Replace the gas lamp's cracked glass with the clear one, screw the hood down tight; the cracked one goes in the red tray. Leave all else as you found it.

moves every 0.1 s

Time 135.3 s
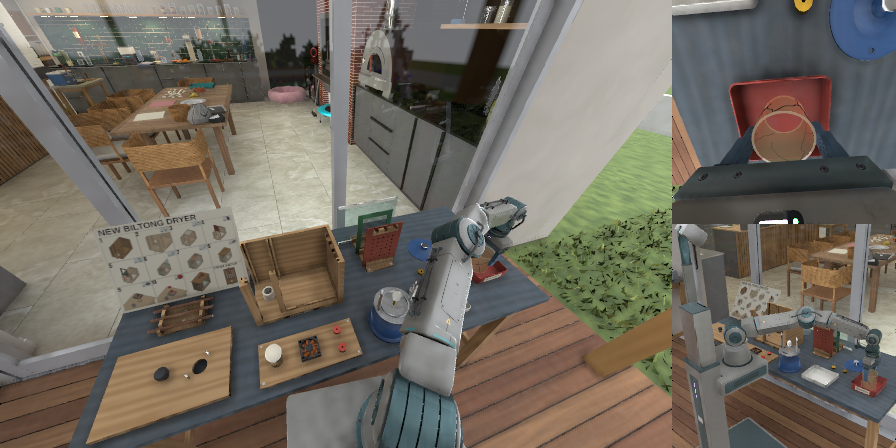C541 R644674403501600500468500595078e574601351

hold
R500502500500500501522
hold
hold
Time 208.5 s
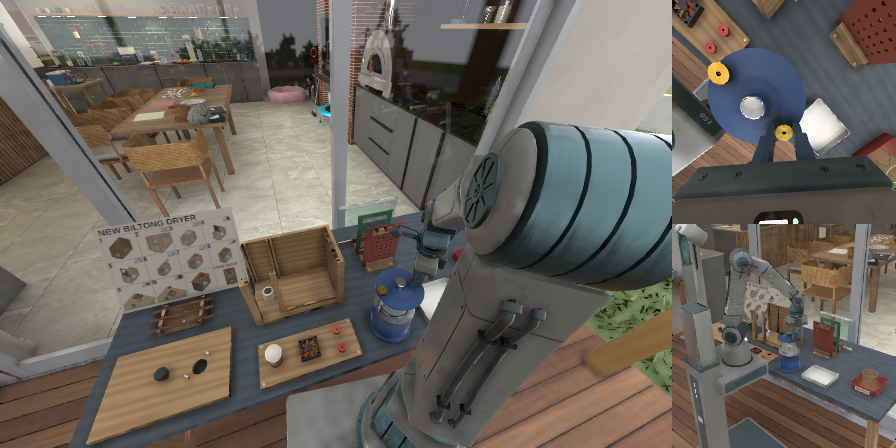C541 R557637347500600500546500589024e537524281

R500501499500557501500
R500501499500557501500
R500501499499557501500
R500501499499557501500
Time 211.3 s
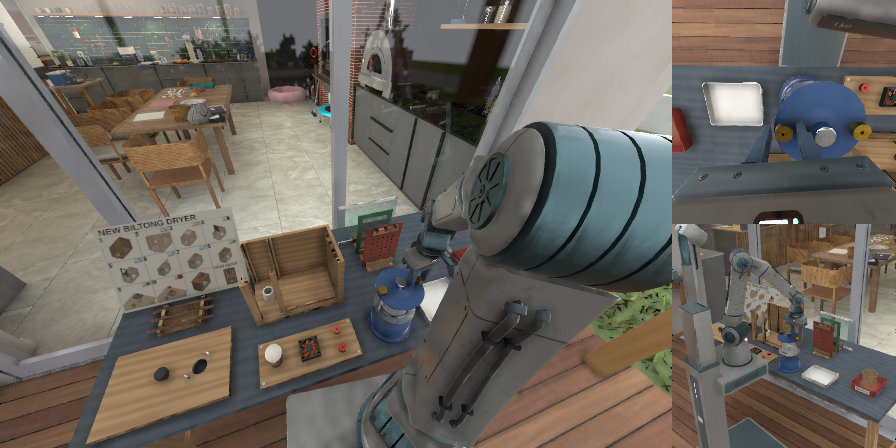C541 R557638347500600500413500451035e538524281

R500500500500441500500
R501500499500441500500
R499500500501440499500
R500500501501440499500
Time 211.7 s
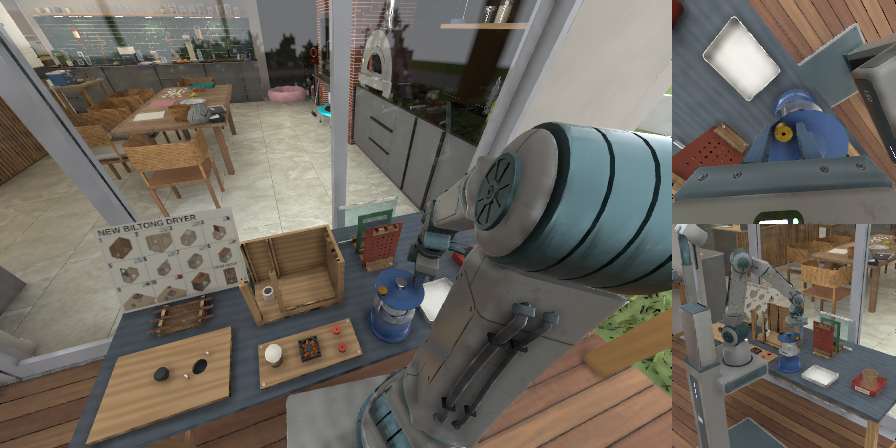C541 R557638347500600500478501402035e539524281

R500499500500441499500
R500499500500441500500
R500500500500441500500
R500500500501441500500
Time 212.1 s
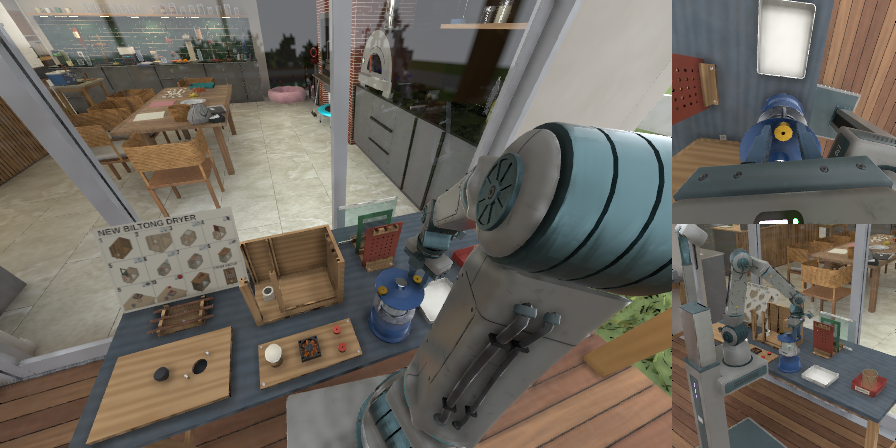C541 R557637347500600500557500418035e539524281

R500500500501444500500
R500500500500464500500
R500500500500485499500
hold
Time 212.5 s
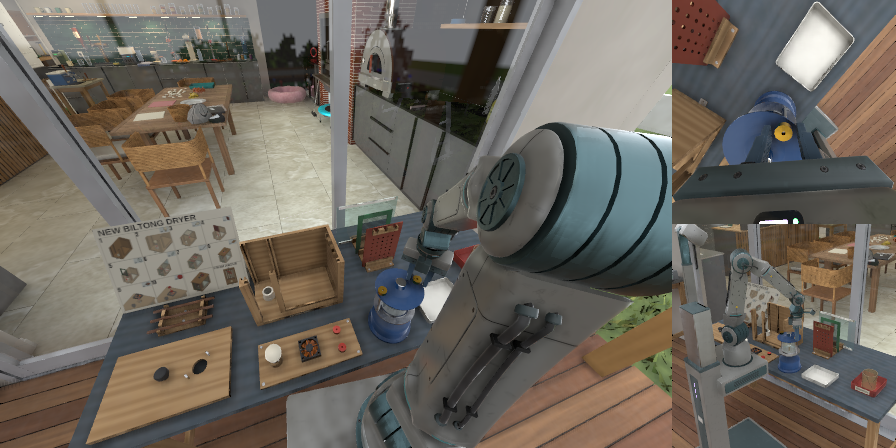C541 R557637347500600500586500449035e539524281

R500500500500500500500
R500500500
hold
hold
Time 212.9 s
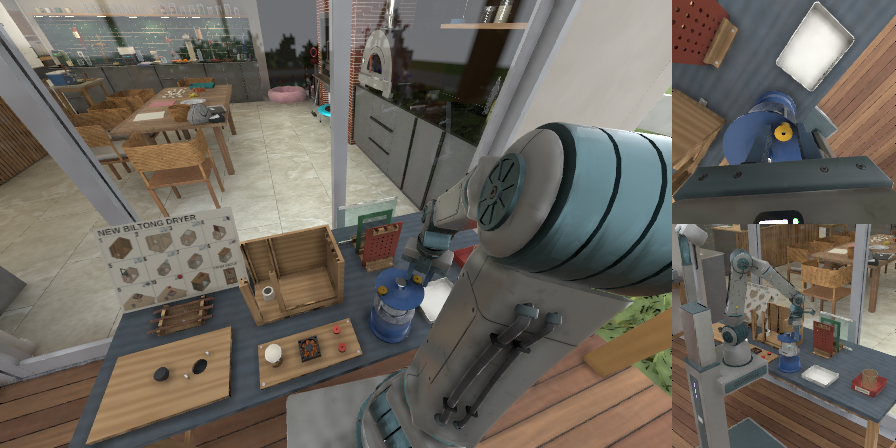C541 R557637347500600500586500449035e539524281

R499499500500500500465
hold
R500500500
hold
R500500500500504500500
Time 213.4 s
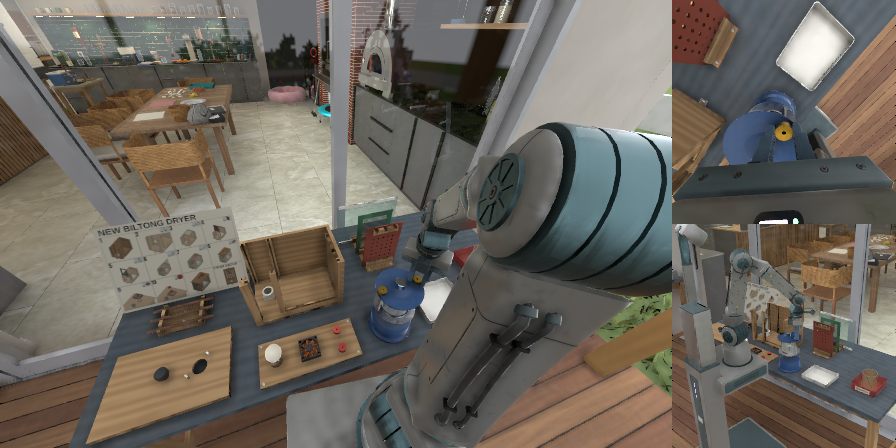C541 R557637347500600500586500449024e539524281

R500500500500522500500
R500500500500541500500
R500500500500553500500
R500500500500555501500
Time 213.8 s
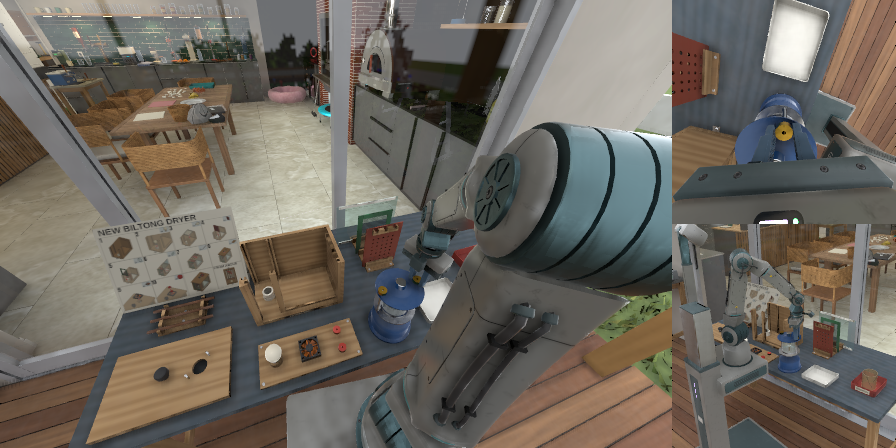C541 R557637347500600500553500415024e539524281

R500500500500555501500e503500500
R500500500499555501500
R500500500499556501500
R500500500499556500500
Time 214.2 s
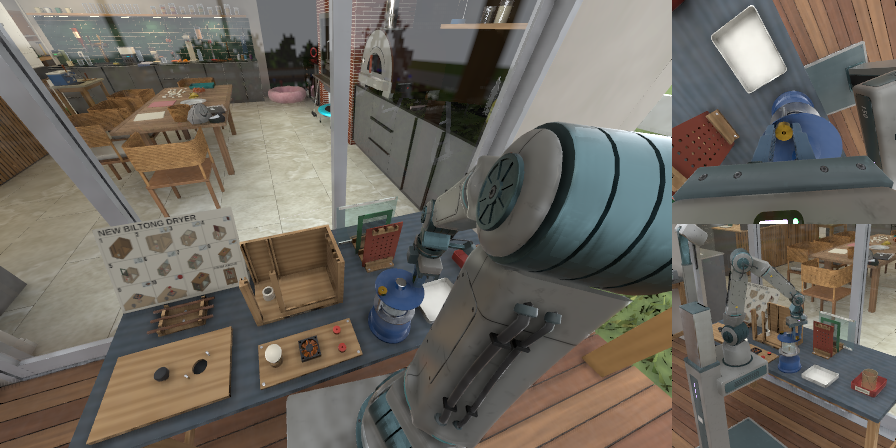C541 R557638347500600500478500402024e539524281

R500500500499556500500
R500500500499555501500
R500500499500555501500
R500500499500556501500
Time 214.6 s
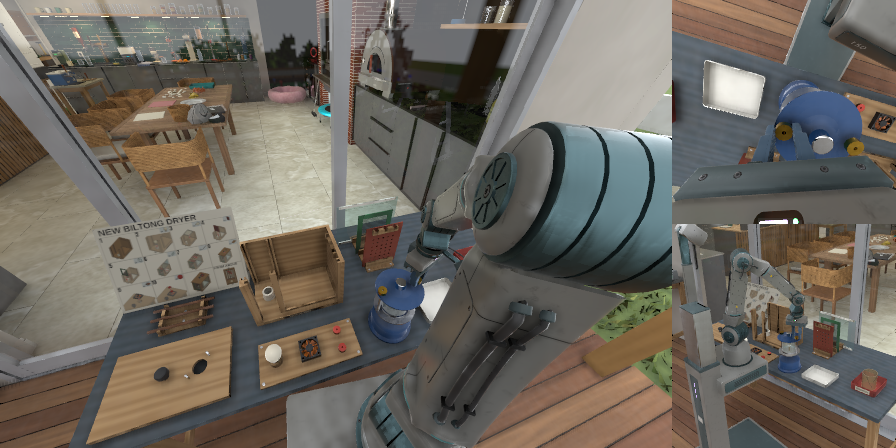C541 R557638347500600500416500446024e538524281

R500500499499556501500
R500500499499555501500
R500500499499555501500
R500500499499556501500
